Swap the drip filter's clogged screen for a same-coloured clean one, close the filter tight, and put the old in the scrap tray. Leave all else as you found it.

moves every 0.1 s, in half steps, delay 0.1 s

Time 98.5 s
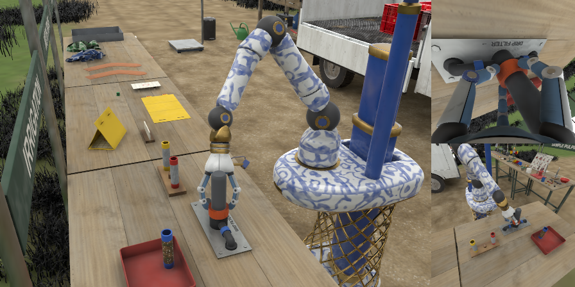C527 R504668480494589455488454412045t500486648i534519647m466519648e544559555

R519500487500586500500t500506496i494498499m508498497
R513498487500566500500t500507495i492495499m511497497
R508498488500550500500t500509494i489493498m514497496e553488433
R506498489500546500500t500511494i486492497m517497497
R506498489500544500500t500512495i485492496m517499497
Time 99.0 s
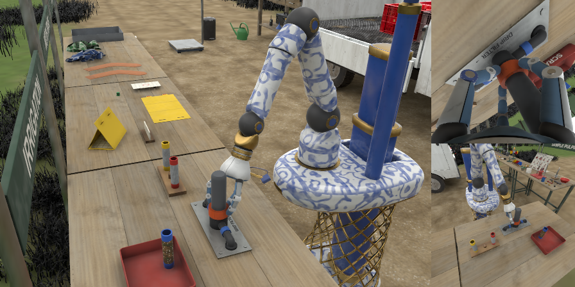C527 R508668478468589467438454436045t500487646i534519647m466518646e564550535

R506498487500546500500
R504498487502550501500e562508426
R501498484501554503500e560514427
R499496483501558503500e555520429
R500496481501562503500e553524429
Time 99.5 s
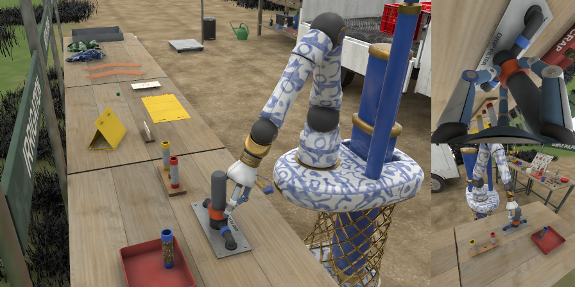C527 R509669476458589484416455469044t500488646i535518647m467520647e578551518

R497498476501580503500t500501501i493501499m503496500e554540412
R493498470501604504500t500502501i489502499m504494500e549560396
R487498468501618504500i485503498m505493499
R482498471501622503500t500507498i482503497m509495498
R478500478501620503500t500510495i480501495m512497497
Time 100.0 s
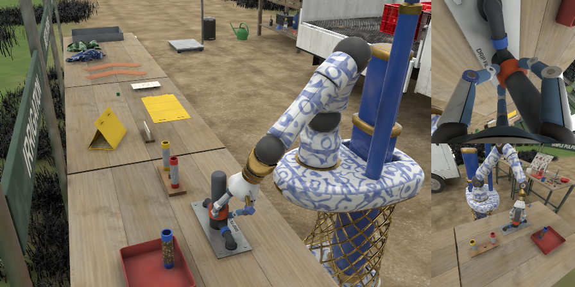C527 R509668471460589521421455541045t500485649i533519647m465516647e589562496

R474502483501620503500t500513493m516501496
R474500489501610503500
R474498496501598503500t500502499i498496499m505503499
R474498502499594502500t500501499i496493498m508502499
R473498506499592502500i494493497m510500498
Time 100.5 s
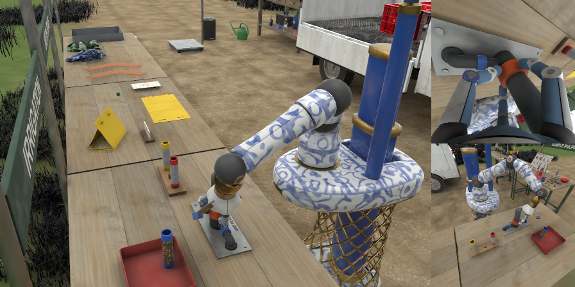C527 R504669467495589546489454588044t500488647i534518647m466520647e575585478

R474500508500594500500i491496497m513498497
R477502512502588501500t500504498i490503498m515494496
R484502511500560500500i491509501m515490496
hold
hold
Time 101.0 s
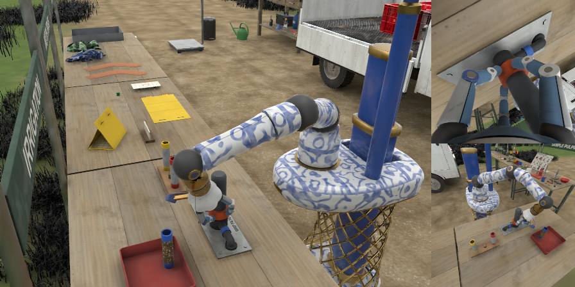C527 R500668468524589539546454576039t500489646i530507644m466522647e556596480

Rt500499501i502515503m504495499
Rt500491501i509511501m494503500
Rt500491498i512509502m486508500
Rt500491497i513504499m485510500
Rt500490499i513504499m487509499
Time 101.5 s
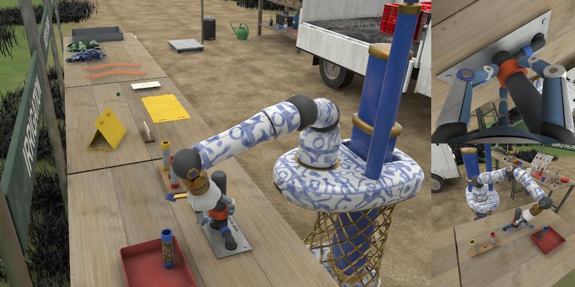C527 R500669469524589539547454576057t500481645i539517646m458525648e556596480

R500498500t500493501i509507499m497501499
Rt500496502i503507500m502497499
Ri499506501m504496500
Rt500500501i498503501
Ri498502501
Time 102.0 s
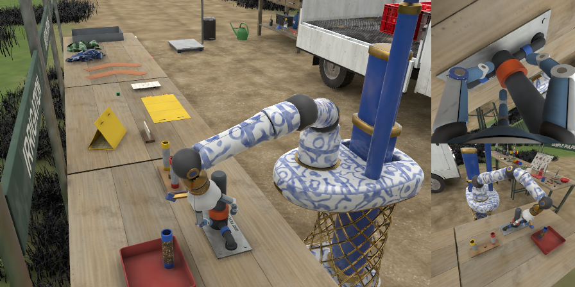C527 R500668469524589539547454575073t500473646i547525646m453527647e556595480

hold
hold
R500476500t500482500i493497500m507496500
R500450500t500476500i498499500m502499500
R501424503495500503500t500474500i504502500m496502500
R504408508489500507500t500479500i511506500m489506500
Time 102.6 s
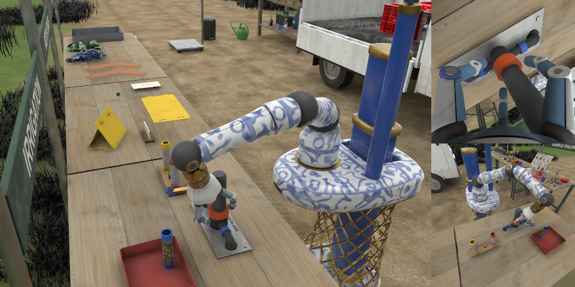C527 R500662469524589539547454576079t500455647i543525646m458525647e556593481

R508388513479500514500t500481500i515509500m485508500
R513378517468500519500t500484500i516509500m484509500e568394550
R523378526465500522500t500483500i516510500m484509500e581386567
R532388536467500523500t500485500i514508500m486508499
R541410543473500518500
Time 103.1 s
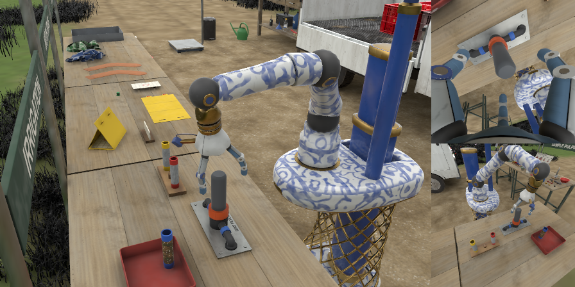C527 R503633472510598516552482583133t500426647i565537647m435537647e570570492

R545434544479500512500t500495500
R535460535485500508500t500498500
R524476523490500505500
R511488512
hold
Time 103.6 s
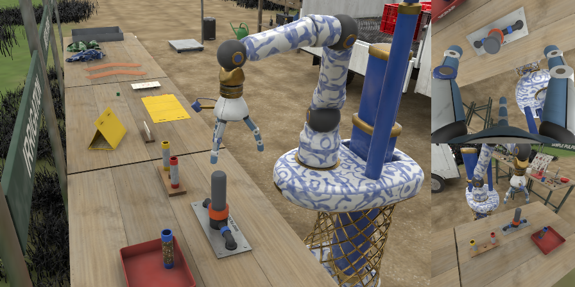C527 R512620481500600499553501585142t500418647i571541647m429541646e585551514

hold
hold
hold
hold
hold
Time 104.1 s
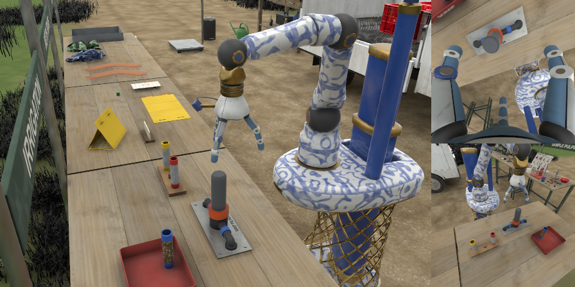C527 R512620481500600500553500585142t500418647i571541647m429541646e586551515

hold
hold
hold
hold
hold
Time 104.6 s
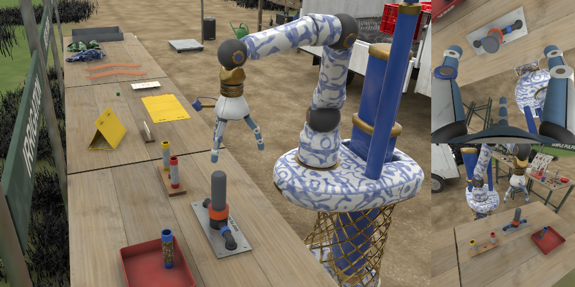C527 R512620481500600500553500585142t500418647i571541647m429541646e585551515

done
